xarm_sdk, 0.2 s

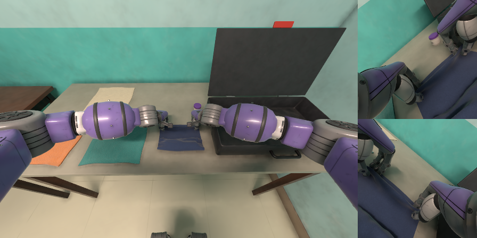R 551 -85 16, 1 0 -100, 98 18 1, 5, tips 15 34 125, 21 52 126, 4 56 125, -13 52 122. L 546 79 15, 1 0 -100, -98 17 -1, 12, tips 15 -32 125, 21 -58 126, 4 -60 125, -12 -56 122. Base. Head 0 49. Camera 161 0 519, 66 0 -75, 0 -100 0
right.set_servo_cartesian([551.2, -84.5, 15.8, 179.3, 0.0, 100.2])
right.set_gripper_position(48)
right.move_thumb(14.9, 33.5, 125.0)
right.move_index(21.1, 52.3, 126.2)
right.move_middle(4.0, 55.6, 125.5)
right.move_ring(-12.7, 52.5, 122.2)
left.set_servo_cartesian([546.4, 78.5, 15.4, -179.4, 0.1, -100.0])
left.set_gripper_position(110)
left.move_thumb(14.7, -31.6, 124.7)
left.move_index(21.4, -58.0, 125.6)
left.move_middle(4.2, -60.1, 125.2)
left.move_ring(-12.2, -55.7, 121.8)
base.move(0.0, 0.0, 0.0)
head.move(0.1, 48.8)

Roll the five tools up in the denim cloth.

right.set_servo_cartesian([551.3, -85.3, 13.7, 179.4, 0.1, 100.2])
right.set_gripper_position(0)
right.move_thumb(14.9, 40.5, 124.0)
right.move_index(21.1, 46.5, 124.4)
right.move_middle(4.0, 50.6, 125.5)
right.move_ring(-12.7, 46.5, 121.2)
left.set_servo_cartesian([546.5, 79.3, 13.4, -179.5, 0.2, -99.9])
left.set_gripper_position(21)
left.move_thumb(14.7, -37.6, 124.7)
left.move_index(21.4, -52.0, 125.6)
left.move_middle(4.2, -55.1, 125.2)
left.move_ring(-12.2, -50.7, 121.8)
base.move(0.1, -0.1, 0.0)
